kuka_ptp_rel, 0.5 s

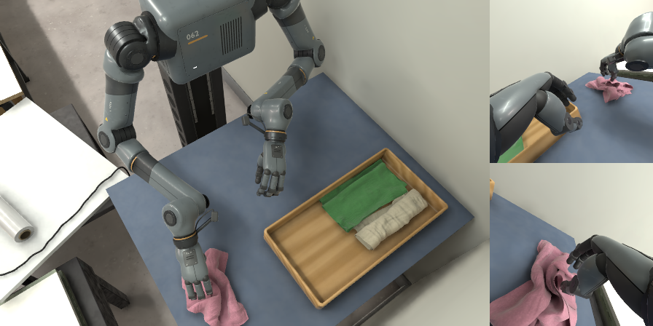R joints 1 29 -14 100 -6 -53 47, 597 -345 870, 24 -7 -97, 92 -31 25, 36, tips 16 21 123, 26 73 125, 6 73 125, -15 73 121. L joints 12 29 -55 123 -3 -50 59, 465 -70 954, 17 -45 -88, -89 32 -33, 35, tips 17 -21 123, 26 -73 125, 6 -73 125, -15 -73 121. Torso joints 715. Base. Camera 863 -362 1938, -43 26 -87, 54 84 -1

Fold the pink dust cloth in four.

R: PTP_REL {A1 4.62, A2 2.85, A3 0.55, A4 -0.63, A5 13.39, A6 -8.91, A7 -6.33}
R: GRIP(37.0)
R: SET_thumb({thumb_x -0.1, thumb_y -1.0, thumb_z 0.0})
R: SET_middle({middle_x 0.0, middle_y 1.0, middle_z 0.0})
R: SET_ring({ring_x -0.1, ring_y 1.0, ring_z 0.0})
